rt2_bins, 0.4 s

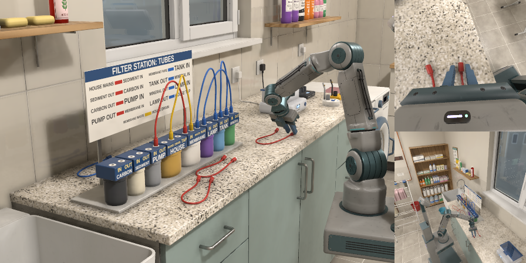R 381 -349 924, -24 -57 -79, -92 39 0, 24. Base. Camera 5 1840 1523, 33 -91 -26, -94 -34 -2

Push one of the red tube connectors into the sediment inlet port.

0 128 128 126 128 128 128 199 128 128 128
